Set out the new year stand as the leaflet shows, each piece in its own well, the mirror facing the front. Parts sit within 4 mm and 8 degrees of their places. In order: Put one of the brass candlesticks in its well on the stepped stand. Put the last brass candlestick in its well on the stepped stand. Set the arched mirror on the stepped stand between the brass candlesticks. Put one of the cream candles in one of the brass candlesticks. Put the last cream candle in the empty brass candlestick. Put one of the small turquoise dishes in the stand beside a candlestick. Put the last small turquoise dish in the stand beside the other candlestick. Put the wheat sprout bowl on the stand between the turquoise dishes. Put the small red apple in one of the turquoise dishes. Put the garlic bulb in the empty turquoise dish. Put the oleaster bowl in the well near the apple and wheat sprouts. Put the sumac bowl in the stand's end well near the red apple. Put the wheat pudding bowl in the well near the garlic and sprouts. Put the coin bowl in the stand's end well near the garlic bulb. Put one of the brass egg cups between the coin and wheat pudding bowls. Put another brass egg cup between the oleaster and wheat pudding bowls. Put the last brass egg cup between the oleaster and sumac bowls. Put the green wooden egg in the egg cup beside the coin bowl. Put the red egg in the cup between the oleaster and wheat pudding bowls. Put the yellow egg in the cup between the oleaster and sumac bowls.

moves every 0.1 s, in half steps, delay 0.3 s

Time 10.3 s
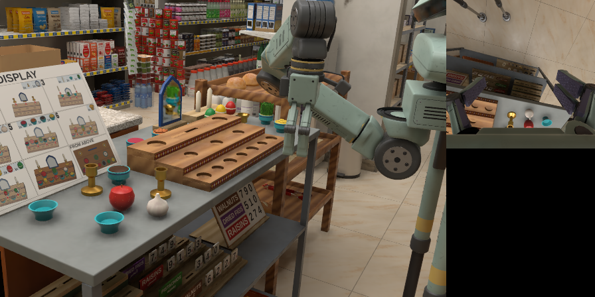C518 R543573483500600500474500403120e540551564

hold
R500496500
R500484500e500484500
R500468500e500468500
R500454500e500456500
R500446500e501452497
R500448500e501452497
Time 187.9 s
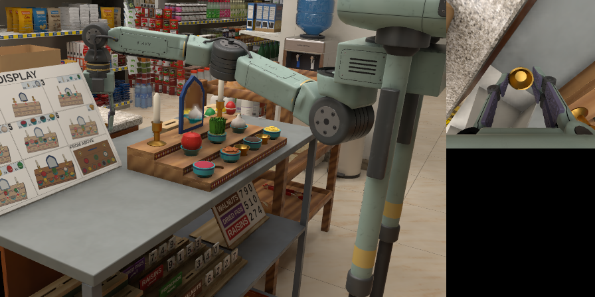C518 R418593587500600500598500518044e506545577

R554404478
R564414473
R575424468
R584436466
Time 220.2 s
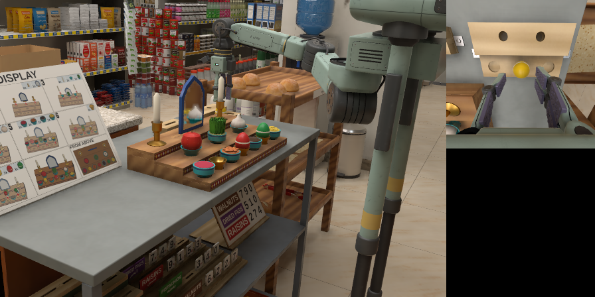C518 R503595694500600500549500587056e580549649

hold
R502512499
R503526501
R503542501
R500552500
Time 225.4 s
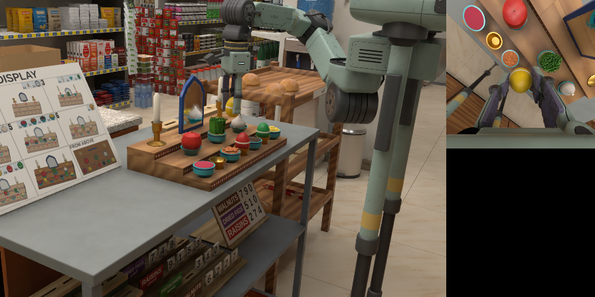C518 R510575572500600501464500593040e568527640

R485562457498490501500e449528484
R492560477
R497548493
R499532498
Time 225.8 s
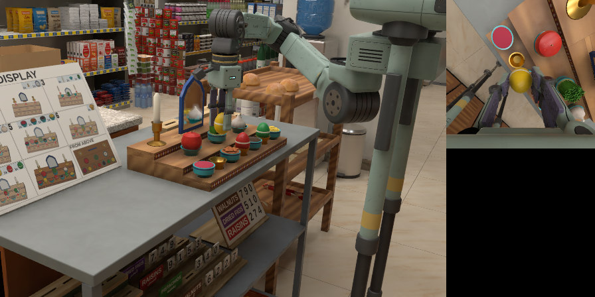C518 R504583554501600500451500587040e545532633

R500518500
R501510502
R501504502
R500502500
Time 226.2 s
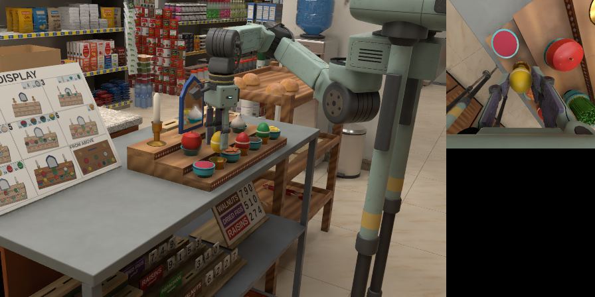C518 R503593551500600500449500586040e541536633

hold
hold
R499508503
R499516503
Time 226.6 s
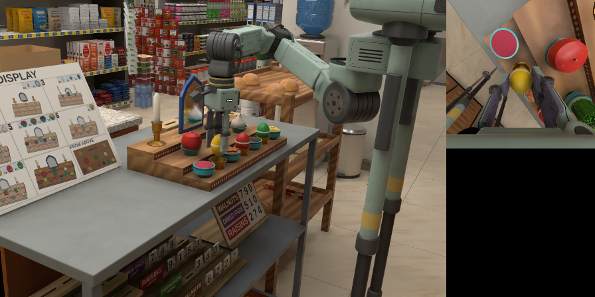C518 R503595551500600500450500586040e541537633

R501522502
R500524500
R500520500
R500514500
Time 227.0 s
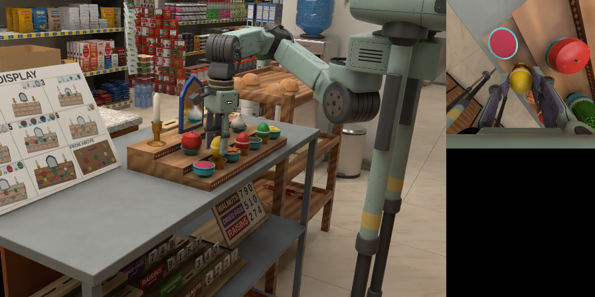C518 R503597551500600500450501586040e541537633

R500508500
R500504500
R500502500
hold
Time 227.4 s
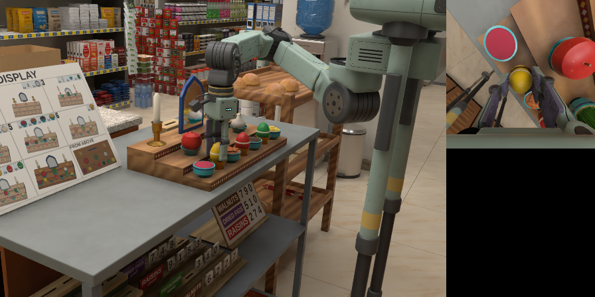C518 R503601552500600500450500586040e541539634

hold
R500500500500500500520
hold
hold
hold
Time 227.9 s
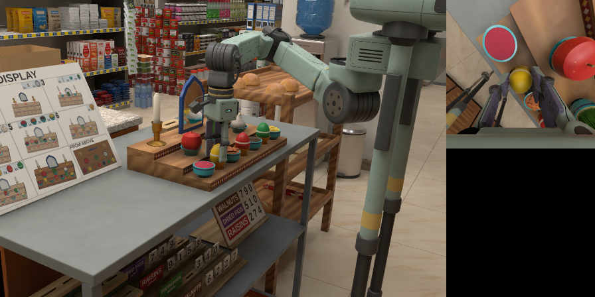C518 R503601552500600500450500586040e541539634

hold
hold
R500496500
R500486500
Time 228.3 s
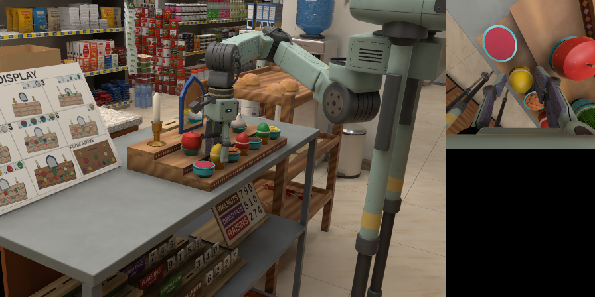C518 R503601552500600500450500586059e541539634

R503466501
R507444501
R513426500
R523412503
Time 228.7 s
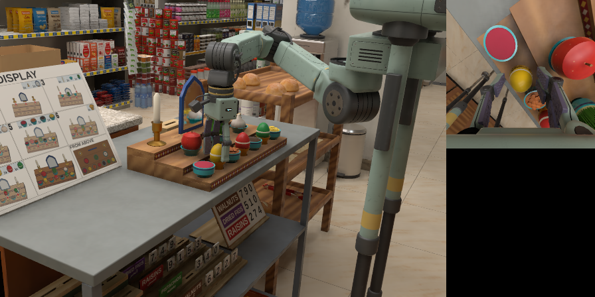C518 R503600551500600500450500586061e541539634

R535408504
R546410505
R551420505
R551434505
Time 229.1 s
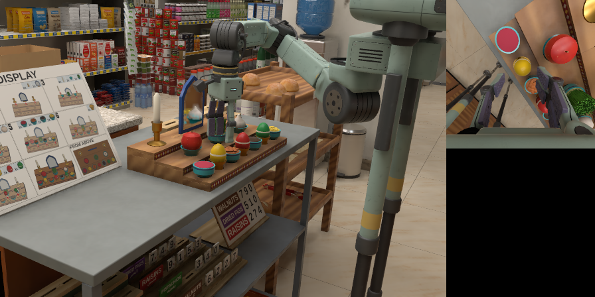C518 R505586552500600500450500586061e545532633

R545450506
R532470503e512494501
R519486502
hold
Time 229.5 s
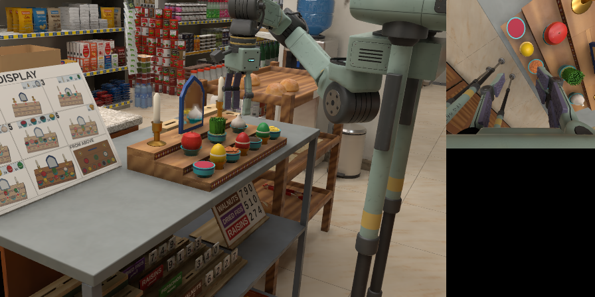C518 R516568553499600500450500586061e552526634

hold
R500500500
hold
hold
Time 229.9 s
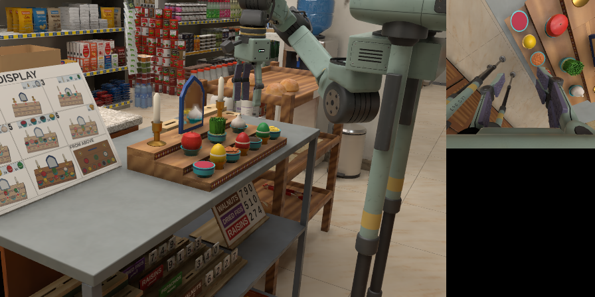C518 R520564553500600500450500586061e554525635

hold
hold
hold
hold
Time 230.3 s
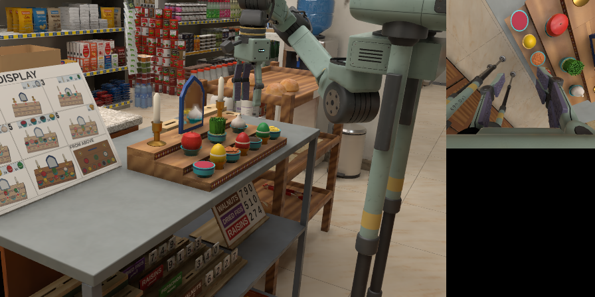C518 R520564553500600500450500586061e554525634

hold
hold
hold
hold
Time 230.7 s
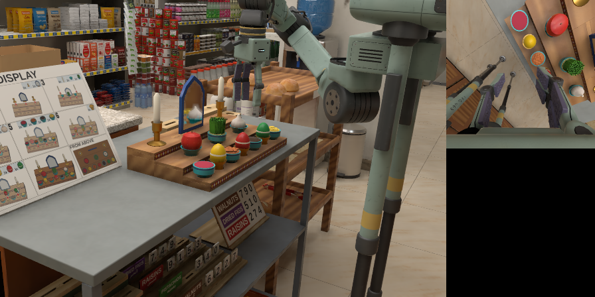C518 R520564553500600500450500586061e554525634

done
